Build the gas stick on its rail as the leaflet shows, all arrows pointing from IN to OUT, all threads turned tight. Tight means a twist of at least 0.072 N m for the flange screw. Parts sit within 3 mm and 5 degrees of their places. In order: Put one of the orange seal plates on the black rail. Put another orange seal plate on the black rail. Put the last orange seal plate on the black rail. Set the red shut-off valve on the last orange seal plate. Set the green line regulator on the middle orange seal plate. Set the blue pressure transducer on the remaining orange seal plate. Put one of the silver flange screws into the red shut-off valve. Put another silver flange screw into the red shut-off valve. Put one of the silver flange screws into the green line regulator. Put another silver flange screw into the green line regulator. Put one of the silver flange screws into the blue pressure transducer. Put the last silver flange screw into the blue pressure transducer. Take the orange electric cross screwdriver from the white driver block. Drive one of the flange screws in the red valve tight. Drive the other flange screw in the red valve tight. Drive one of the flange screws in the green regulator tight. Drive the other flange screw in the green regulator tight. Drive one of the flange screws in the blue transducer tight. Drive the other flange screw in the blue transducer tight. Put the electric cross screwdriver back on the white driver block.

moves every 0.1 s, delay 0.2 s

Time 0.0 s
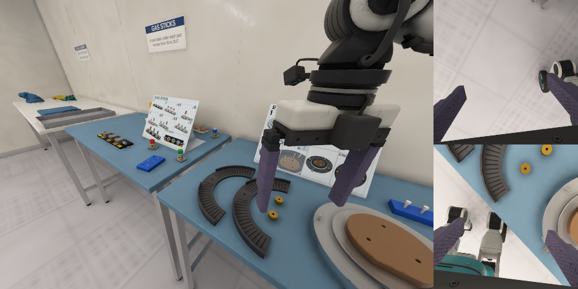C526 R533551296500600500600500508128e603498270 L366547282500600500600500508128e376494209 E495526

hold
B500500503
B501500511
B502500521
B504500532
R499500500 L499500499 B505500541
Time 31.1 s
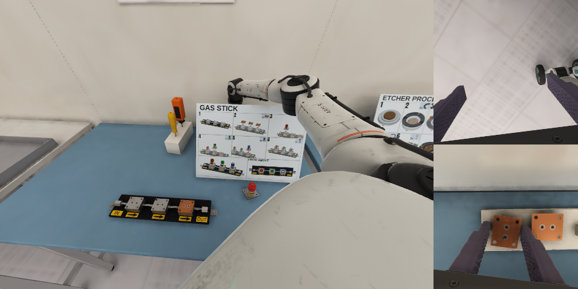C541 R522621418503599515597500476043e552537342 L359541198500600500576500565128e410488144 E459541

hold
hold
R499491500500500500495
R498481501
R496472501
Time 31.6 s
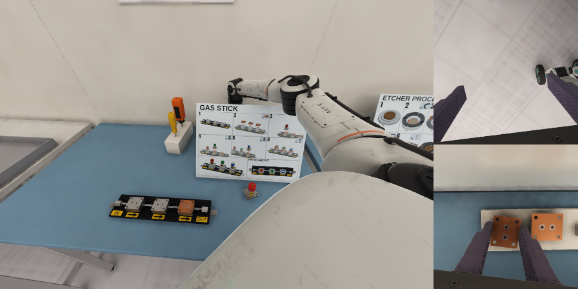C541 R522620418503599515597500476041e552537342 L359541198500600500576500565128e410488144 E459541

R494467502
R492463501
R491462500500502500500
R490461497500503500500e493479498
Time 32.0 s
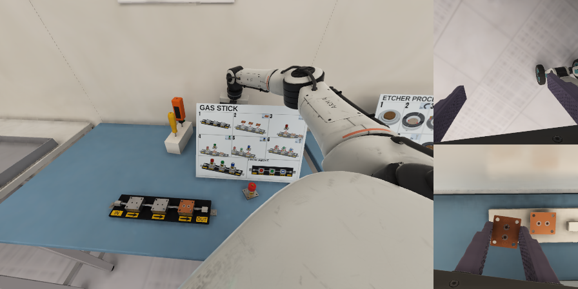C541 R519604419503599515597500476041e551531342 L359541198500600500576500565128e410488144 E459541

R490460494500504500500
R489458490500506499500
R488458486500507499500
R487458482500508500500
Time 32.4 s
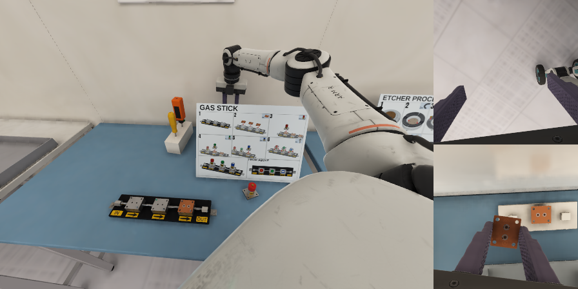C541 R515588416504599515595500470041e549522341 L359541198500600500576500565128e410488144 E459541

R487458478499510500500
R487458475499511500500
R486459472499512500500
R485462470499513500500
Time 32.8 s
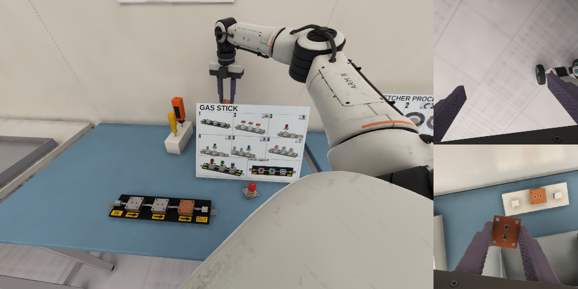C541 R509569407507599514590500456041e550512339 L359541198500600500576500565128e410488144 E459541

R483465467500514500500
R481470463500515500500
R479476460499516500500
R478487457499516500500e496485493
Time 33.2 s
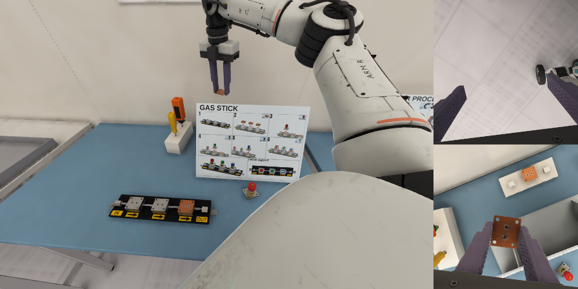C541 R501553392509599513578501438041e549504336 L359541198500600500576500565128e410488144 E459541

R477497456499516500500
R477508456499516500500
R477517457499515501500
R478524459499514501500
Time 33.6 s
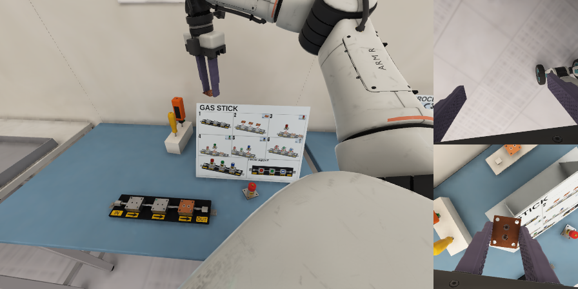C541 R491551373513599510561500421041e548500333 L359541198500600500576500565128e410488145 E459541

R480529462499513501500
R481532463499512500500e491502501
R480531463499512500500
R480531463500512501500
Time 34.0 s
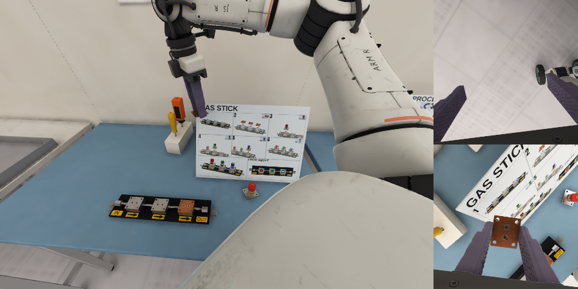C541 R481563356514599507544500410041e545500334 L359541198500600500576500565128e410488144 E459541

R481532463500512501500
R482531464499512501500
R481531464499512501500
R481532464500512500500e475503497
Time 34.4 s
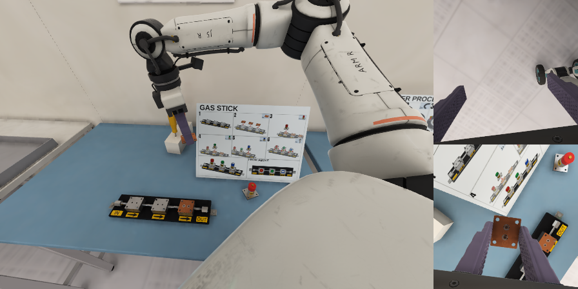C541 R473577340515599504526500404041e537502334 L359541198500600500576500565128e410488144 E459541

R481532463500511500500e473503496
R481532463499511501500e473506496
R482531465499512501500e472508495
R483529467500511501500e473510495
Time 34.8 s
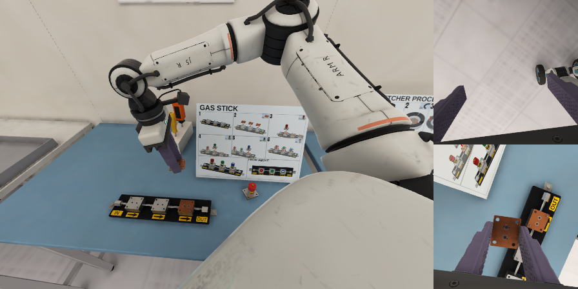C541 R463593321516599501506500400041e525504333 L359541198500600500576500565128e410488144 E459541

R484526470500510501500e475510494
R488520477500507501500
R493513485500505500500
R497506493
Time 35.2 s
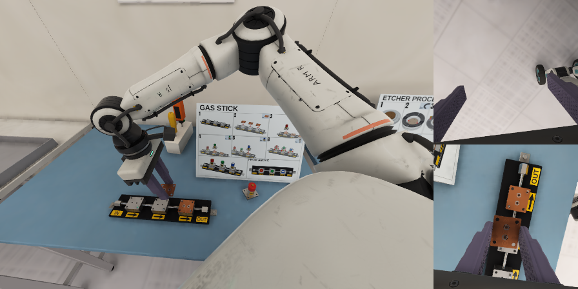C541 R457603310515599500493501400041e514508330 L359541198500600500576500565128e410488145 E459541

hold
hold
hold
R492505501
R484511501
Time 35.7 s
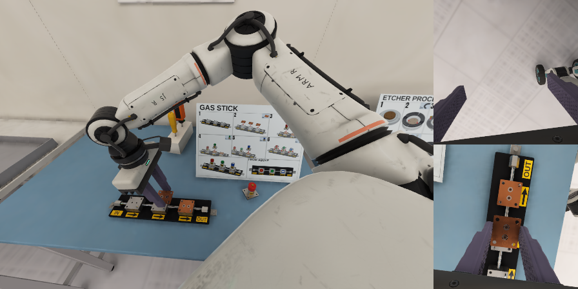C541 R456604309515599499492500400041e512509330 L359541198500600500576500565128e410488144 E459541

R484518501500501500500
R488521501500501501500
R493518501
R498513501
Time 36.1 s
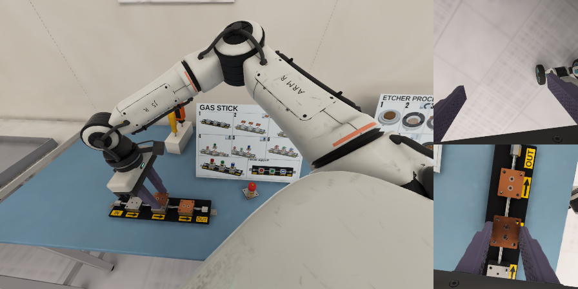C541 R451610309516599499491500400041e506515329 L359541198500600500576500565128e410488145 E459541

R500510500
R500508500
R500505500
hold
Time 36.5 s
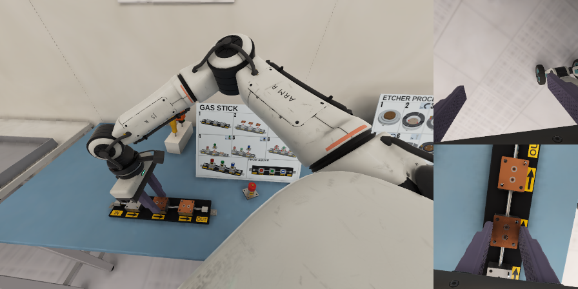C541 R450616309515599499491500400041e505517329 L359541198500600500576500565128e410488144 E459541

hold
R500500500500500500514
hold
hold
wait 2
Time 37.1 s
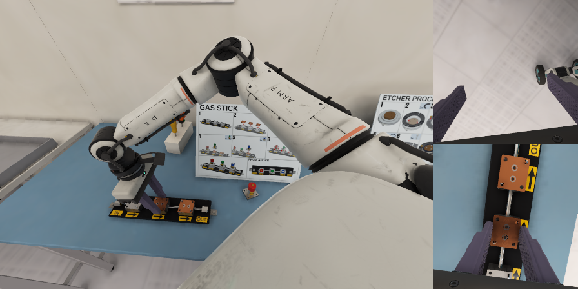C541 R450617310515599499491500400041e505517329 L359541198500600500576500565128e410488144 E459541

hold
R501495501500499500500
R502484502
R507473509500496500500
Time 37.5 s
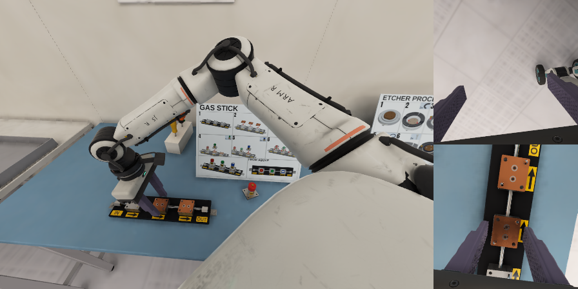C541 R450617310515599499491500400055e505517329 L359541198500600500576500565128e410488144 E459541

R516466519500491500500
R521462526500489500500
R523461529500488499500
R524461529500487499500e532482505
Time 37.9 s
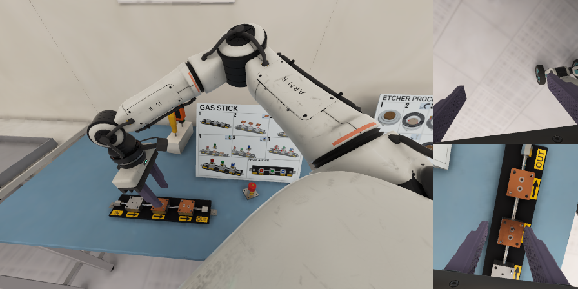C541 R455604315514599500501500400055e515510332 L359541198500600500576500565128e410488145 E459541

R523462530500487499500e533484504
R523463531500487499500e532488503
R524464532500487499500e531490502
R524464533500488499500
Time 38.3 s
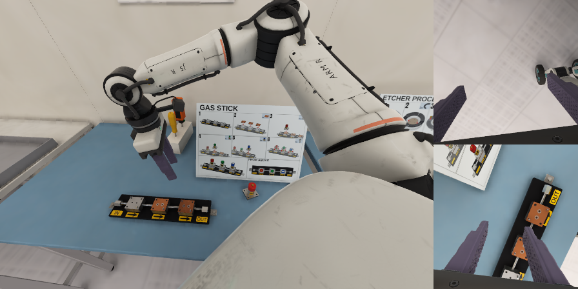C541 R466585330514599503523500403055e530503334 L359541198500600500576500565128e410488144 E459541

R523465534500488500500
R523467535500487500504
R524468536500487499500
R524469537501487499500
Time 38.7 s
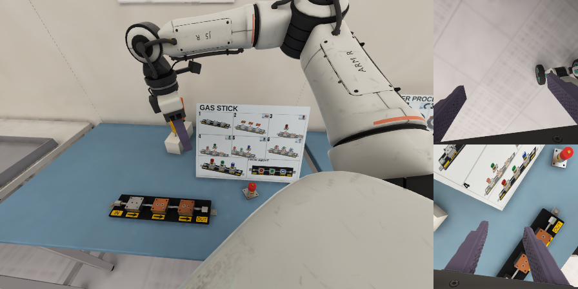C541 R477569345512599506541500409055e543501334 L359541198500600500576500565128e410488144 E459541

R524470538501487499500
R524472539500487499500e512496497
R524474540500487499500
R525479542501486500500
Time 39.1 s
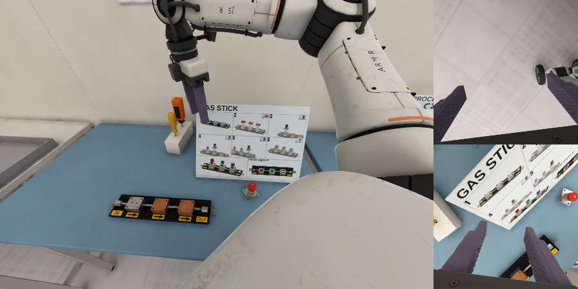C541 R488556362511599508559500419059e551500333 L359541198500600500576500565128e410488144 E459541

R527486543501485500500
R529495544501484499500
R529504544501483499500
R528514542501482500500
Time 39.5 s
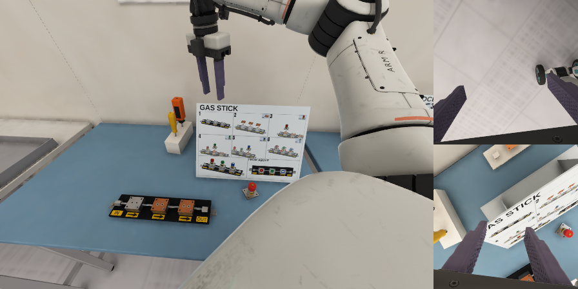C541 R500549381509599510575500434059e555502334 L359541198500600500576500565128e410488144 E459541

R527523540501483500500
R525531536501484500500e508514506
R523536532500485500500e508515504
R521540529501486500500
